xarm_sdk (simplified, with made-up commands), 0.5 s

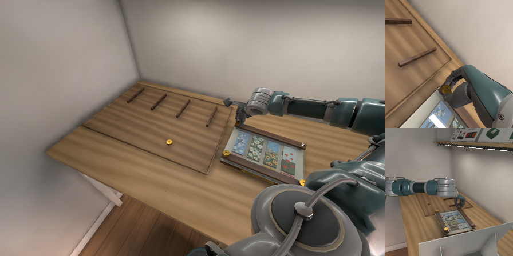R 382 -540 63, 0 1 -100, 71 -71 0, 15, tips 12 31 124, 23 62 125, 6 60 125, -10 43 56, -22 42 51. Base. Head -38 46. Camera 114 -55 558, 55 -42 -72, -61 -79 0
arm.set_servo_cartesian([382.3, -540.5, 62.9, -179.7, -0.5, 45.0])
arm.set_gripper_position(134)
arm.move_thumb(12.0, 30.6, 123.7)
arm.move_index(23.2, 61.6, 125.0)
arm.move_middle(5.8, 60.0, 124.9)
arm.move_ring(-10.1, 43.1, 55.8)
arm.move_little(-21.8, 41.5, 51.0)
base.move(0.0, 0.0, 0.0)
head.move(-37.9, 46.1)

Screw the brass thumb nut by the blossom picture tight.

arm.set_servo_cartesian([382.0, -541.3, 63.0, -180.0, -0.1, 30.0])
arm.set_gripper_position(5)
arm.move_thumb(21.3, 63.4, 108.7)
arm.move_index(20.3, 43.9, 117.5)
arm.move_middle(5.4, 44.3, 117.2)
arm.move_ring(-10.2, 42.8, 55.7)
arm.move_little(-21.3, 41.3, 51.2)
base.move(-0.2, 0.1, 0.0)
